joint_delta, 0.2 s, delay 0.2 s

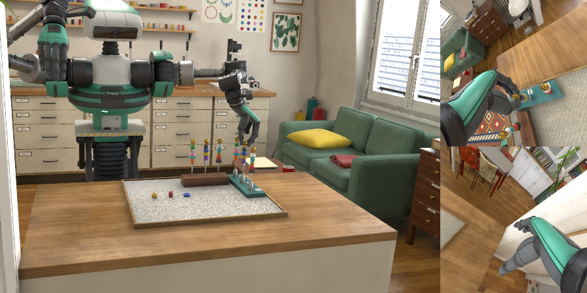R joints 110 41 -68 87 -107 96 -138, 574 -176 424, 0 0 -100, 100 0 0, 96, tips 15 -12 123, 21 106 124, 4 106 125, -13 107 122, -28 104 102. L joints 113 72 -107 101 74 -105 128, 467 430 183, 4 -17 -98, 22 -96 18, 10, tips 16 -34 124, 24 -58 125, 6 -58 125, -10 -43 56, -22 -41 51. Torso joints 291. Base. Camera 1923 -144 563, -92 30 -25, 30 95 5

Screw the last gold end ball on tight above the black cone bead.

R500499500498500500499500 L497590517590414635150490t501489497i499505498m500506497r500500500l500500500
